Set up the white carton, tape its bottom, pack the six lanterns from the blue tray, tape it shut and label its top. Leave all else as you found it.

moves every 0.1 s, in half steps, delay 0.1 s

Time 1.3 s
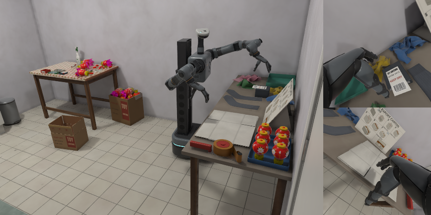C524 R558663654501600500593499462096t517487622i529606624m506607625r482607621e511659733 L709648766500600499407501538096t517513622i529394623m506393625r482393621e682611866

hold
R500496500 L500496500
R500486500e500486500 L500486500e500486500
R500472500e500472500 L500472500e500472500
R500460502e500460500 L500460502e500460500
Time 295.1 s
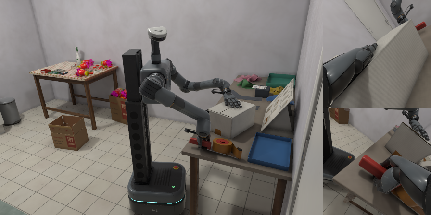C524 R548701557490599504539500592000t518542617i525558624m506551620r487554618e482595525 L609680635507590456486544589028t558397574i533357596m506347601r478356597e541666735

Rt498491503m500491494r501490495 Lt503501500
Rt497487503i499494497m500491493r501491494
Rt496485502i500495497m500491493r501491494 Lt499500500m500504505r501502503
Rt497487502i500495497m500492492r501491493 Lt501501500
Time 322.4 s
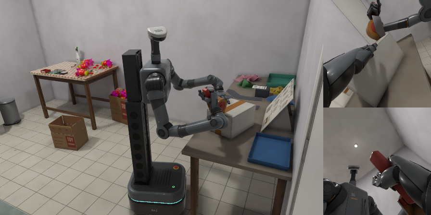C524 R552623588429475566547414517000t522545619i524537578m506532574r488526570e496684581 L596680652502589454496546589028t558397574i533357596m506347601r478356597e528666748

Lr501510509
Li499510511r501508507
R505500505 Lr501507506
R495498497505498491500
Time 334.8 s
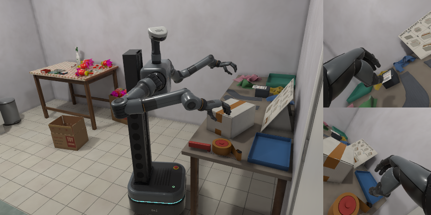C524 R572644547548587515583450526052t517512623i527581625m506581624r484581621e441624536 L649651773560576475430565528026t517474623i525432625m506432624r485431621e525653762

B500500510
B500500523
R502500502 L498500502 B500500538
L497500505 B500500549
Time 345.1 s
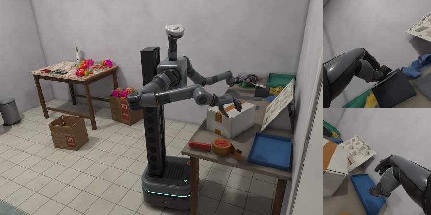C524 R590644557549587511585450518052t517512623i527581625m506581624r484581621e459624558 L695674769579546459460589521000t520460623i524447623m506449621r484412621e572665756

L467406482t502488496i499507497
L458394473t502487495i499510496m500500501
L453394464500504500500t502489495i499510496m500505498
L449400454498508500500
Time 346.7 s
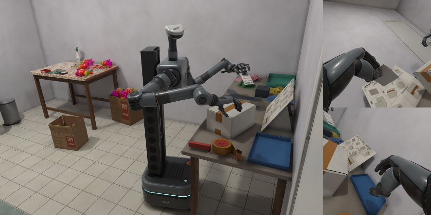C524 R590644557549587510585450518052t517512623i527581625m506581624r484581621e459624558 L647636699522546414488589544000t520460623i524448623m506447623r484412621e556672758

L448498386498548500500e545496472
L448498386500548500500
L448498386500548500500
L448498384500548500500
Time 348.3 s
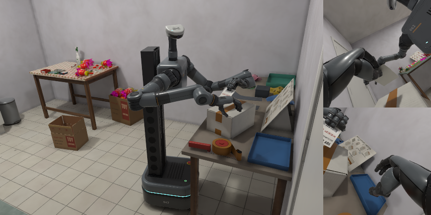C524 R590644557549587510585450518052t517512623i527581625m506581624r484581621e459624558 L604639629433546441534589531000t520460623i524448623m506447623r484412621e585665718

hold
hold
L500508500
L500518500
L502532502500500498500
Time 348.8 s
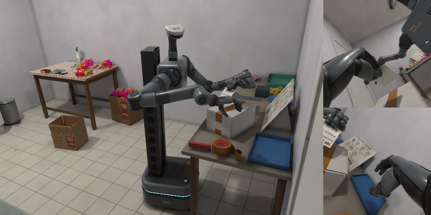C524 R590644557549587511585450518052t517512623i527581625m506581624r484581621e459624558 L604640629434546441534589531000t520460623i524448623m506447623r484412621e584666718

L505540505501502496500
L510540511505502493500
L516536514511500490500
L516526514511500488500
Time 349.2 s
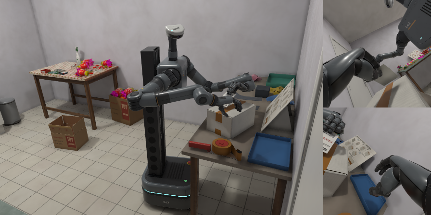C524 R590644557549587511585450518052t517512623i527581625m506581624r484581621e459624558 L606648630435549442537587533000t520460623i524448623m506447623r484412621e584666719

L512516511509500489500
L505508505
hold
hold
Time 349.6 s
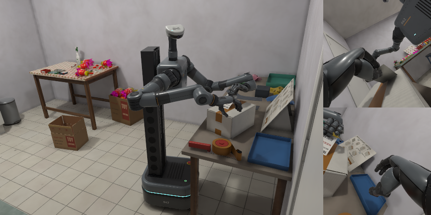C524 R590644557549587511585450518052t517512623i527581625m506581624r484581621e459624558 L608652632438556445542583537000t520460623i524448623m506447623r484412621e586664720

hold
L500500500504500497500t500499500i500501500m500501499
L500502500507500493500t500499500i500501500m500501500
L500504502509500491500t500501500i500499500m500499500r500499500
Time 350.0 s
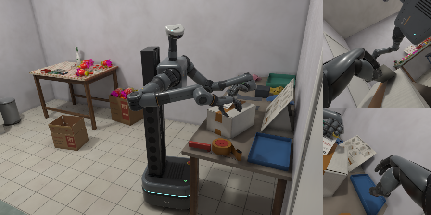C524 R590644557549587511585450518052t517512623i527581625m506581624r484581621e459624558 L608652632439558446543582538000t520460623i524447623m506447622r484412621e586664721

L500504502509500491500t500501499i500498499m500498500r500498500
L502504502509500489500t500502500i500497500m500497500r500497500
L502502500509500489500t500503500i500497500m500496500r500496500
L500504500511500488500t499511500i501490501m500490501r499492500
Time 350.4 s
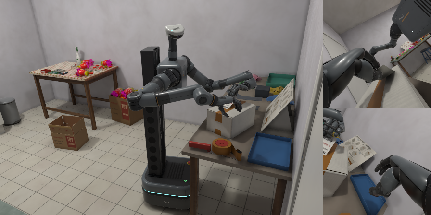C524 R590644557549587511585450518052t517512623i527581625m506581624r484581621e459624558 L609653633443566450549575543001t520462623i524445623m506444623r484410621e588662722

L498506500512500486500t498519500i501484502m500485502r499488500
L496506499517500479500t497526499i502481501m500486501r499487500
L493504495521500475500t497530498i502480501m500485501
L491506493524500472500t498529496i502482500m500485500r500495500e521474509
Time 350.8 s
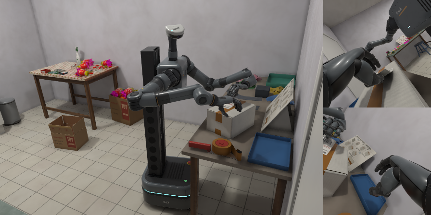C524 R590644557549587511585450518052t517512623i527581625m506581624r484581621e459624558 L608655632453577458558563551039t518484623i526427624m506429624r482396621e590659723

L493508493526500472500t499522496i501489500m500485500e523470509
L493506493524500470500
L491506493524500470500t499508499
L491510493526500470500t500499501
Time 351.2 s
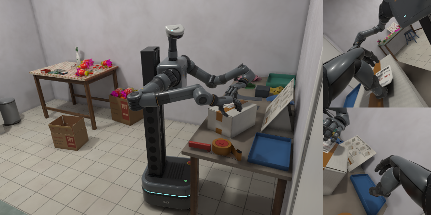C524 R590644557549587511585450518052t517512623i527581625m506581624r484581621e459624558 L607657631471592474569540561080t516510619i527413624m506413624r482393621e595653724

L493512493528500468500t500495501
L493512493528500468500t500492501
L491512493528500468500t500492501
L491514495530500468500t500494501
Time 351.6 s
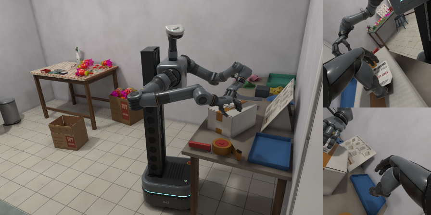C524 R590644557549587510585450518052t517512623i527581625m506581624r484581621e459624558 L606660631493600494574509566076t517505621i527413624m506412624r482393621e599647722

L493512495526500470500t499496501r500502500
L498508500515500480500t500496500r500503500
L503508508507500491500t499499501i500501501m500500501
L508512511t500494502i500502501m500501501r501506500
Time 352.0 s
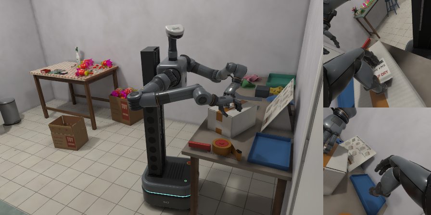C524 R590644557549587510585450518052t517512623i527581625m506581624r484581621e459624558 L606661630511599508574486566069t516498622i527412624m506412624r482395621e601642720

L508512515502502502500t501494502m500502500r501511500
L508514517t501492501i500506500m500503500r501515500
L508514517500500500500t501493501
L508512517500500500500t500496500m500501500
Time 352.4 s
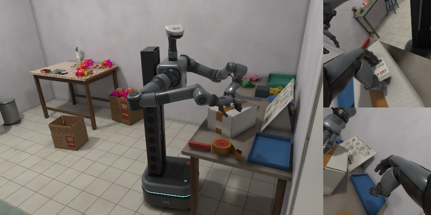C524 R590644557549587511585450518052t517512623i527581625m506581624r484581621e459624558 L607661632509599508574488566062t517491624i528410624m506414624r483409621e601643721

L508512517t500499500i500505500
L510512515502502500500t500501499i500503500m500499500
L508512515t500503500
L508512515500500500500t500503500i500502501
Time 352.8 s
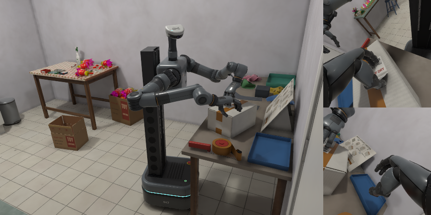C524 R590644557549587511585450518052t517512623i527581625m506581624r484581621e459624558 L608661634508599507574489566060t517489624i527411624m506413624r484412621e601644723

L508512515t500503500
Lt500504500i500502501m500500501
L503512506504502499500
Li499505500m500499500
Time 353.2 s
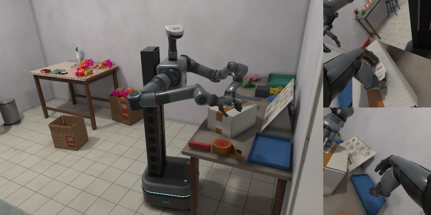C524 R590644557549587511585450518052t517512623i527581625m506581624r484581621e459624558 L609661636508600506574491567066t517493624i528408625m506413624r484412621e600644725

Li499506500
L503510506i499507500
L509496509502504498500m500498501
L518486514502506498500i499507501
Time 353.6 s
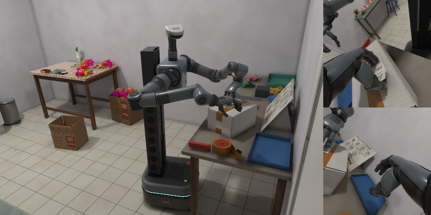C524 R590644557549587511585450518052t517512623i527581625m506581624r484581621e459624558 L609661636507600506574490566066t517494624i527411624m506412624r484412621e601644725

L529486522i500501501
L534498528i500498500m500501500
L523512521i500497500
L509518509
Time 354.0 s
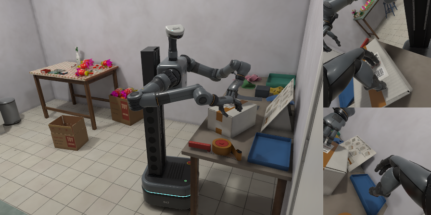C524 R590644557549587511585450518052t517512623i527581625m506581624r484581621e459624558 L615660641508599507576489565065t517495624i527414625m506411625r484412621e601642727

L502514502
L500506500
L502498500
L506488503i500498499
